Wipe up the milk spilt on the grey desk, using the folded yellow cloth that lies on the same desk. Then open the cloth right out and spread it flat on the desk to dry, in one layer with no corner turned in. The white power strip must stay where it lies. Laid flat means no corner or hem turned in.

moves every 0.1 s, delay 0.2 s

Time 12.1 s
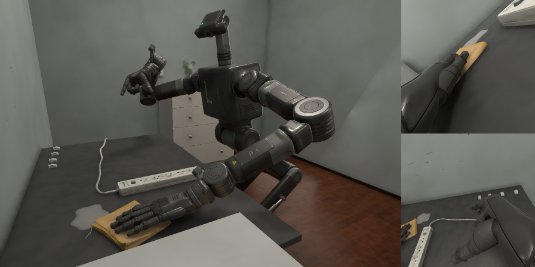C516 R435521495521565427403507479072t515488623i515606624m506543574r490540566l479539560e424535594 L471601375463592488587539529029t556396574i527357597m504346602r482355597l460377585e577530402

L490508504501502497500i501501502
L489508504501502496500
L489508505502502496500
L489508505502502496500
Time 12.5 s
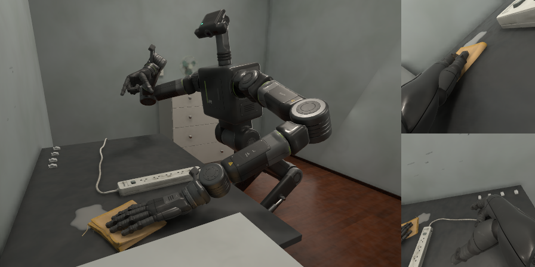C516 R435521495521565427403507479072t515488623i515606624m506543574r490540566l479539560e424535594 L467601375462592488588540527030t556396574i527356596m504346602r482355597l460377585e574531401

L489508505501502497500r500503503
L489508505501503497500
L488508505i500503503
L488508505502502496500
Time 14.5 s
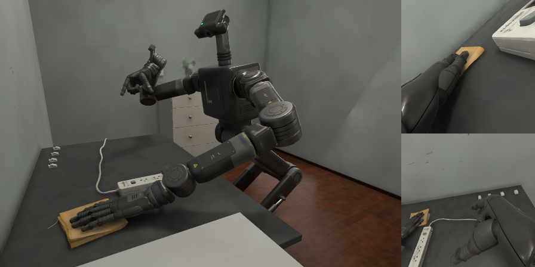C516 R435521495521565427403507479072t515488623i515606624m506543574r490540566l479539560e424535594 L444601379461592491589540522029t556396574i527356597m504347602r482355598l460377585e553533399

L488508509
L488508509
L488508509
L488508508i500502502
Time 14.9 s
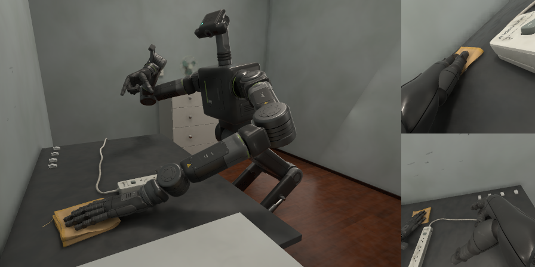C516 R435521495521565427403507479072t515488623i515606624m506543574r490540566l479539560e424535594 L440601380461592491589540522029t556396574i527357597m504347602r482355598l460377585e549534399

L488508509
L488508509
L488508509
L488508508r501503502
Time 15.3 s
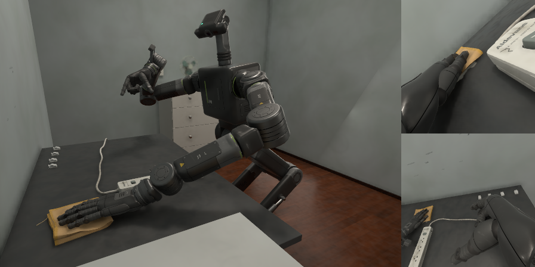C516 R435521495521565427403507479072t515488623i515606624m506543574r490540566l479539560e424535594 L435601381461592491589540522029t556396574i527357597m504347602r482355598l460377585e545534400

L488508509
L488508509
L492508511m503506507
L497508513
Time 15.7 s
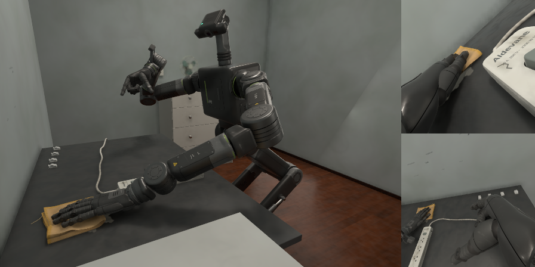C516 R435521495521565427403507479072t515488623i515606624m506543574r490540566l479539560e424535594 L431601382461592491589540522029t556396574i527357597m504347602r482356597l460377585e541535401

L504508513i501502502r501503503
L508508513r501503504
L512508511501502496500
L514507509i502503503
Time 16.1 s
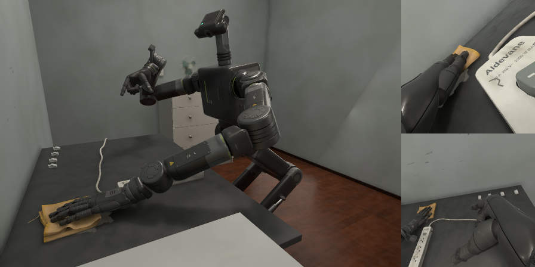C516 R434521495521565427403508479072t515488623i515606624m506543574r490540566l479539560e424535594 L430602385462592491589539522030t556396574i526356596m504345601r482355596l460377585e542535401

L515507506i502503504m503508508
L516508503t499500501m503509508r501504505
L517508500m502509508r500504505
L517508498t500500501i500504504m501509509
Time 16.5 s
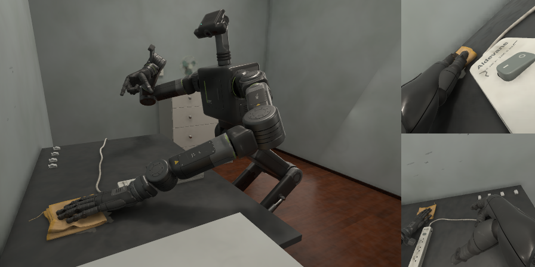C516 R435521495521565427403508479072t515488623i515606624m506543574r490540566l479539560e424535594 L434602387462592492590539521030t556396574i528356596m506346601r484354596l460377585e546535400

L517508496t501501500
L517508495t499500500i499504504m499509509r498504505
L517508493t496499500m498509509
L517508492t494498500i498504504m497509510r497505505
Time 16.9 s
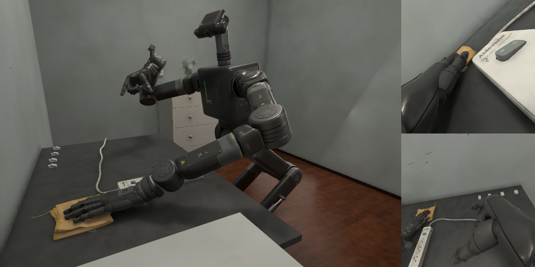C516 R435521495521565427403508479072t515488623i515606624m506543574r490540566l479539560e424535594 L439601385462592492590539520031t557397574i529356596m508346601r484355597l460377585e550534400

L515508490t497499500r497503503
L513508488t501500500i498503504m496509510r497504504
L509508486t501500500i498503504
L507508485t503501500i497503505m495509510
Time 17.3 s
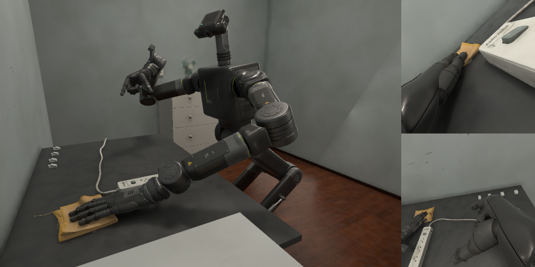C516 R435521495521565427403508479072t515488623i515606624m506543574r490540566l479539560e424535594 L443601382461592492590539519029t552395575i528357596m507346601r483355597l460377585e552533399

L503508485r497504504
L500508486m494509509
L496508488i497504504
L493509492i497503503m494509508
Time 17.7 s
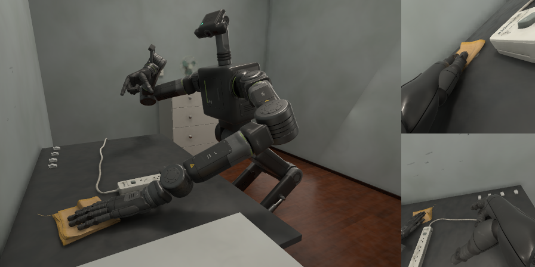C516 R435521495521565427403507479072t515488623i515606624m506543574r490540566l479539560e424535594 L443601378461592491590540518029t555396575i527357597m507347603r482356598l460377585e550531399

L490509496i498502502r499503502
L489509500m495508507r499502502
L488508504m496507507r500502501
L489508507i500502501r500501501
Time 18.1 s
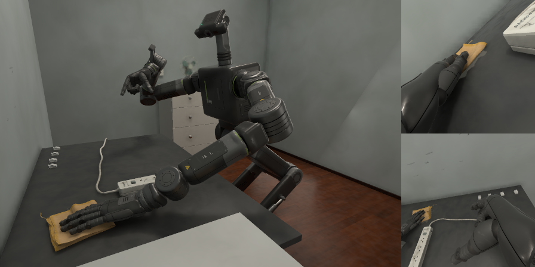C516 R435521495521565427403507479072t515488623i515606624m506543574r490540566l479539560e424535594 L439601375461591491589540519028t555396575i525357598m503348603r481357599l460377585e546530399

L490508511i501502501m499506506r501501501
L492508514r502501502
L495508517i503501501m502506506r502501502
L498508519m504506507r503501502
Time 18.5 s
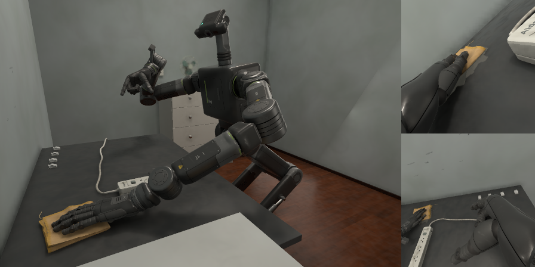C516 R435521495521565427403508479072t515488623i515606624m506543574r490540566l479539560e424535594 L435601376461592491589540521028t555396575i524358597m499348603r480356598l460377585e543531400

L500508521i504501502m506506507r503501502
L502508521m507507507r503502502
L503507519i503502503m507507508r503502503
L504507516t501500500m507508508
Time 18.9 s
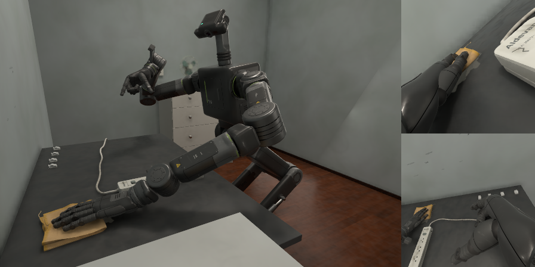C516 R435521495521565427403508479072t515488623i515606624m506543574r490540566l479539560e424535594 L435602381462592491589539522030t555396575i526356596m500346601r482354597l460377585e545534400

L503507513i502503503m507508509r502503503
Lr502502501
Lt501500500i502503503m506508509r501502502
Lt502501500m507509509r501503503
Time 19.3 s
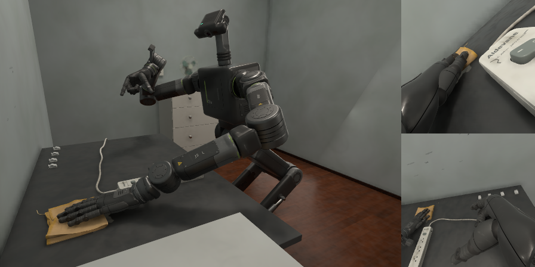C516 R435521495521565427403508479072t515488623i515606624m506543574r490540566l479539560e424535594 L435602384462592491589539522030t555396574i527356596m503346601r483354597l460377585e546535400

Li501503504r501504504
Lr500504504
L503508506i501504504m506509509
L505508506501505496500t499500500i500504504
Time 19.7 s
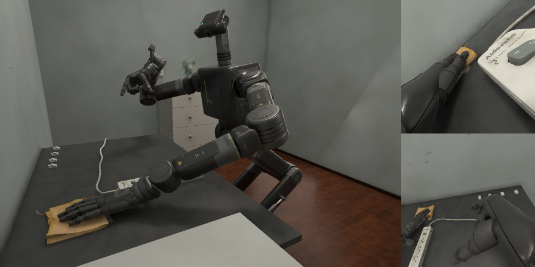C516 R435521495521565427403508479072t515488623i515606624m506543574r490540566l479539560e424535594 L435601384462592491589539522030t556396574i528356596m504346601r484355597l460377585e546535400

L507508505500509496500m506509509r499503504
L509508503500512496500
L511508502500515497500
L512508502500516496500
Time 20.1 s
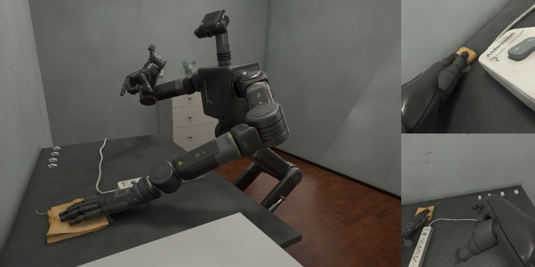C516 R435521495521565427403508479072t515488623i515606624m506543574r490540566l479539560e424535594 L436601384461592494591539515030t555396574i527356596m505346601r482355597l460377585e545531399

L513507502500516496500m505510510
L513507501500516496500r500504504
L512507500500516496500
L511507499500516496500m504510510
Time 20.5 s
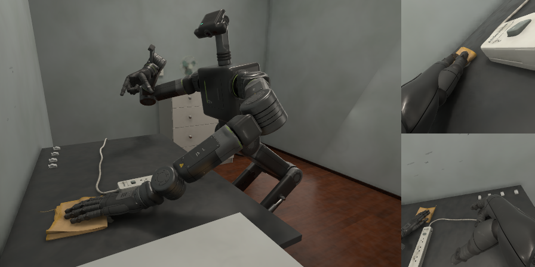C516 R435521495521565427403508479072t515488623i515606624m506543574r490540566l479539560e424535594 L440601383460592502592540497030t555396574i527356596m505346602r482355597l460377585e541522398

L511507500500514496500
L511507501499511496500t501500500
L511507501499509496500
L510507501499508496500
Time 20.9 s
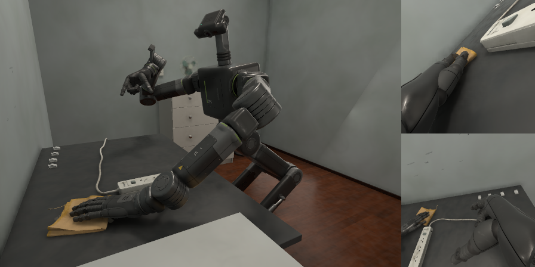C516 R435521495521565427403508479072t515488623i515606624m506543574r490540566l479539560e424535594 L442601382461592508590540483030t555396574i527357597m505346602r482355597l460377585e537521399

L510507501499507496500m504510510
L510507501499507496500
L510507501499507496500
L510507501499507497500t499500500m503510510
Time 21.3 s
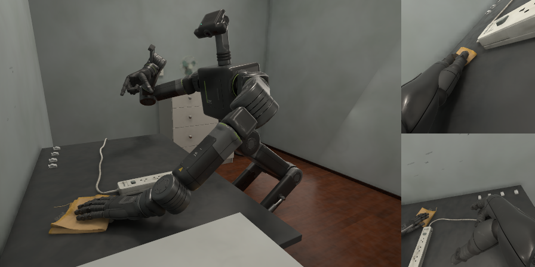C516 R435521495521565427403508479072t515488623i515606624m506543574r490540566l479539560e424535594 L445601382462592511589539476030t556396574i527357597m505346602r482355597l460377585e536521399

L511507501499507497500
L511506500499507497500r501503504
L510506500499506496500i501504505
L510506500499506496500
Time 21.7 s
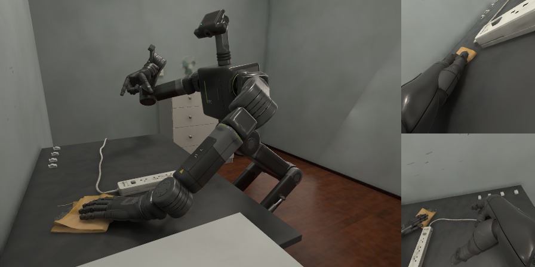C516 R435521495521565427403508479072t515488623i515606624m506543574r490540566l479539560e424535594 L447601381463592514586539469029t555396574i527357597m505347602r482355597l460377585e535522399

L510506499499507497500
L510507499499507497500
L510507498499507497500r501503503
L510506498498507496500i500503504
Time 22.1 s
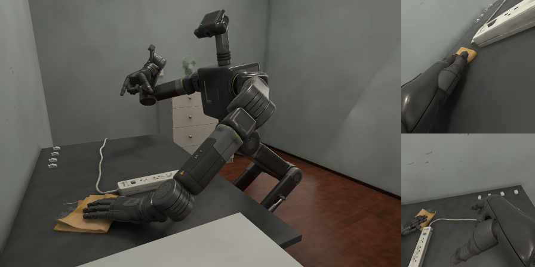C516 R435521495521565427403508479072t515488623i515606624m506543574r490540566l479539560e424535594 L449601380464592517584540462029t555396574i527357597m505347602r482355598l460377585e534523400

L510506497498507496500m502509510
L511506497i500503503
L511507497499504497500i501502501
L512507497m502509509
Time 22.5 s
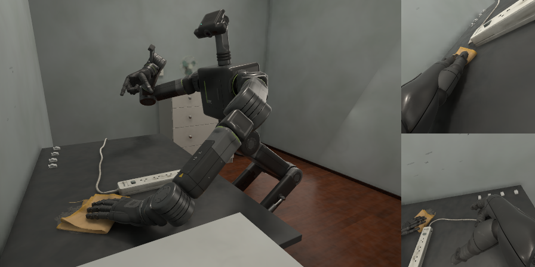C516 R435521495521565427403508479072t515488623i515606624m506543574r490540566l479539560e424535594 L452601379466592519581539456030t555396574i527356597m505346602r483355598l460377585e532524401

L512506496i501504503m502508508
L512506495498500497500r500503503
L511506495m501510509
L510505494i499503504m500511510
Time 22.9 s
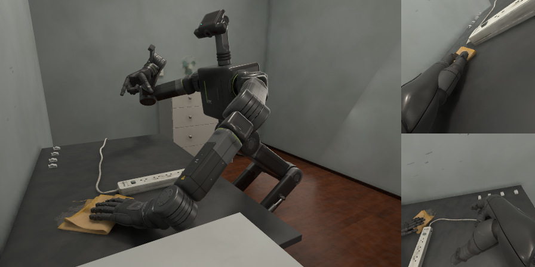C516 R435521495521565427403508479072t515488623i515606624m506543574r490540566l479539560e424535594 L454601378466592519580539454030t555396574i528357596m506346601r483355597l460377585e532525401

L511506493499499497500i499504505
L511506492i499503504r499503503
L511506492i499503504m499510510
L510506492m498510510
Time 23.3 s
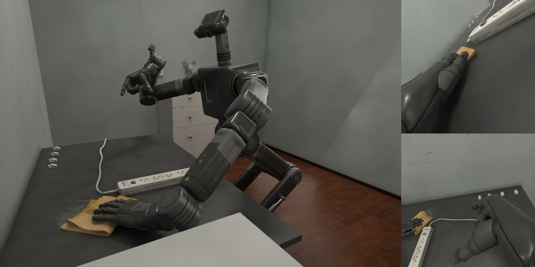C516 R435521495521565427403508479072t515488623i515606624m506543574r490540566l479539560e424535594 L457601376466592519580539455029t555396574i528357597m506347602r483355597l460377585e533526400

L510506492r498502503
L510505492m498510510
L510505492
L510505492499498497500i499504504m498510510
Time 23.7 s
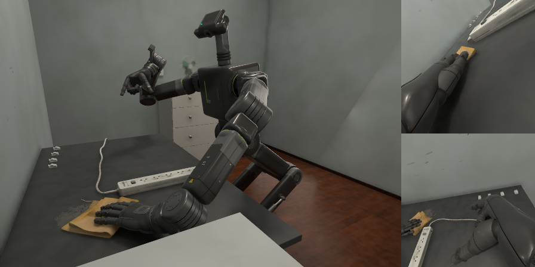C516 R435521495521565427403508479072t515488623i515606624m506543574r490540566l479539560e424535594 L459601373466592519580539454030t555396574i527356597m506347601r482355597l460377585e533527401

L510506492r499503503
L511506493m497510510
L512505494499498496500i499504504
L513505495
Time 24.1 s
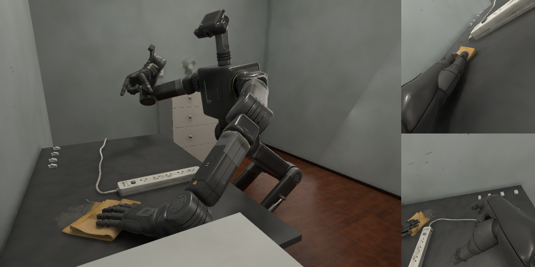C516 R435521495521565427403508479072t515488623i515606624m506543574r490540566l479539560e424535594 L461601371465592519580539455029t555396574i527357597m505347602r482355598l460377585e534528401

L514505496r500503503
L515506499499499497500
L517506502
L517506505499499497500i500503504m501510511
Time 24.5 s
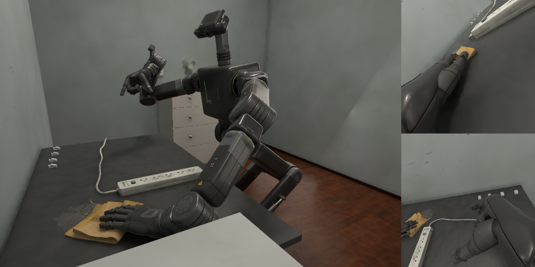C516 R435521495521565427403508479072t515488623i515606624m506543574r490540566l479539560e424535594 L464601370466592518581539456029t555396574i526357597m503347602r481355598l460377585e537527400

L516505506499499497500r502503503
L515505508i501504504
L516505509499500497500i502504504m504510510r502502503
L519506512
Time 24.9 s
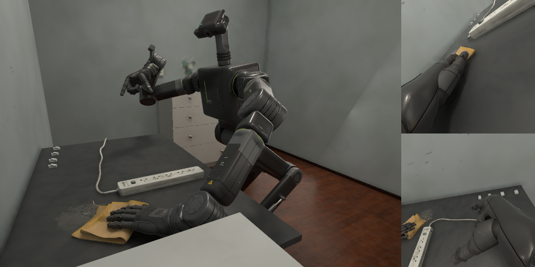C516 R435521495521565427403508479072t515488623i515606624m506543574r490540566l479539560e424535594 L469601371465592518582539458029t555396574i525357597m501347602r481356598l460377585e544523398

L523506515i503503504m505510510r502502503
L526505518i503503503m505510510
L526505519m506510509r502502502
L522506517i503503503
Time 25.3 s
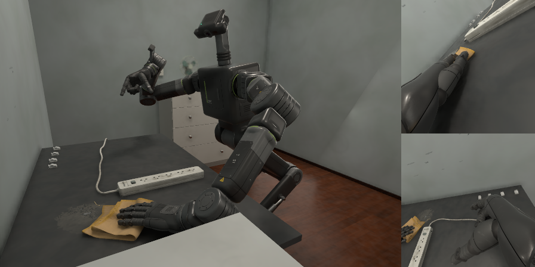C516 R435521495521565427403508479072t515488623i515606624m506543574r490540566l479539560e424535594 L475601375465592518583539459029t555396574i525357597m502347602r482355598l460377585e554520397

L517506514i503502503m506510509
L511506509i503502503m505509509
L507505505m505509509
Li502502502
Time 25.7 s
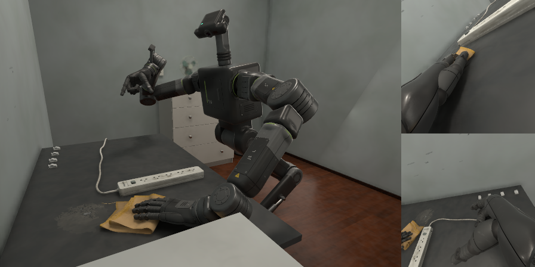C516 R435521495521565427403508479072t515488623i515606624m506543574r490540566l479539560e424535594 L482601380465592518583539460029t555396574i527357597m504347602r483355598l460377585e561518397

hold
Lr501502502
L501505502i502503503
L498505501
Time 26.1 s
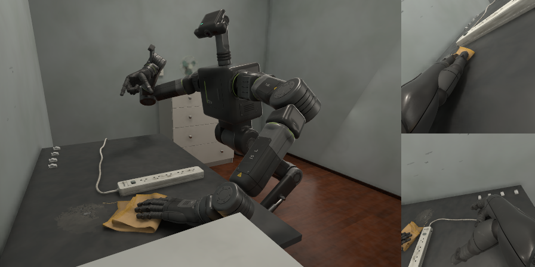C516 R435521495521565427403508479072t515488623i515606624m506543574r490540566l479539560e424535594 L482601380465592518583539459029t555396574i527356597m504347602r483355598l460377585e562518397

L493505499499501497500m504509509r501502502
L488505498498500497500
L485505497498499496500i499502502r499501501
L483505496m498508508
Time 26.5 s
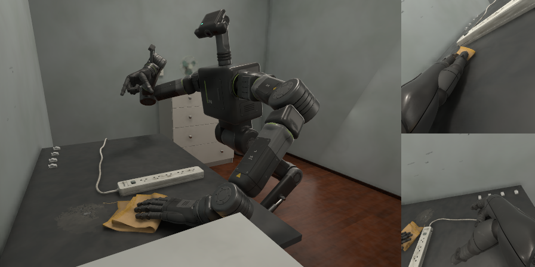C516 R435521495521565427403507479072t515488623i515606624m506543574r490540566l479539560e424535594 L480601379464592518582540459028t555396574i530357598m508348603r484356598l460377585e559519397

L483505495499498496500i497501501m496507508r498501501
L483505494499497496500m494507508
L483505494i497501501m493507508r498501501
L483504494m493507508r498501501
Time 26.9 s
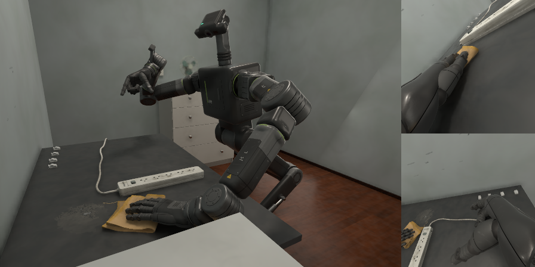C516 R435521495521565427403507479072t515488623i515606624m506543574r490540566l479539560e424535594 L474601378464592518583540460029t555396574i528357597m510347603r484356598l460377585e554520397

L483504494499497496500m493508508r498501501
L483505494m493508507
L483505495499497496500m493508507
L483505495499497496500m492507507
